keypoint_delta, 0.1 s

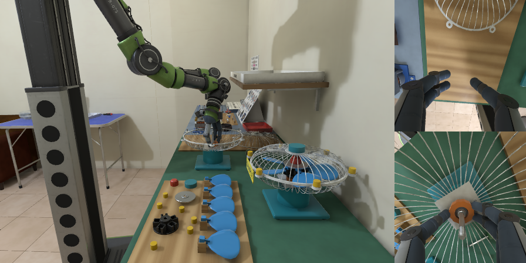R 56 303 970, 0 100 0, 51 0 86, 37, tips 0 -26 145, 12 28 146, -12 28 147. L 80 264 1303, 0 100 -1, -7 -1 -100, 36, tips 0 27 146, 12 -26 146, -12 -26 147. Base. Camera 407, -1 25 97, 100 3 0

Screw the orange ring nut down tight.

R500500500509499511490499490t500500501i500499500m500499500 L500500500500500505499500496t500500500i500501500m500500500 B500500500
